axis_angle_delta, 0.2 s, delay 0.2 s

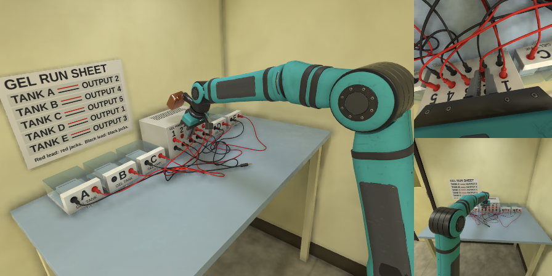R 823 -317 93, 49 -10 -87, 20 98 0, 11. Camera 258 506 505, 46 -80 -40, -88 -47 -7

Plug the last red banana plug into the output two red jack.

position: 2.1 -0.4 -0.1; rotation: -0.30 0.58 0.76 0.1; gripper: 0.0
